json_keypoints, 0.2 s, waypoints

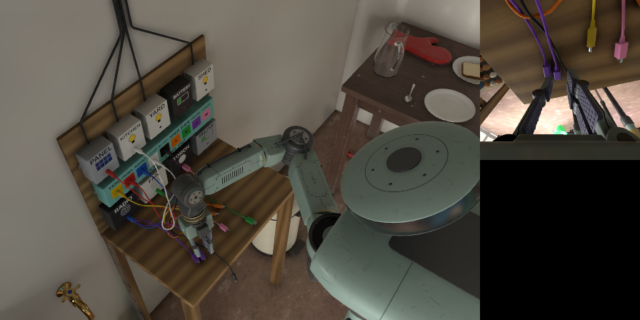R 571 105 51, -16 6 -98, -31 -95 -1, 25. Base. Camera 81 568 1250, 39 -51 -77, -80 -60 0
{"arm": {"points": [591.1, 98.0, 168.8, 578.5, 126.6, 50.8, 564.5, 83.7, 50.5]}, "base": [0.0, 0.0, 0.000]}

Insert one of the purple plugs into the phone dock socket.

{"arm": {"points": [588.0, 103.7, 165.8, 585.7, 125.2, 46.1, 574.1, 87.8, 46.1]}}
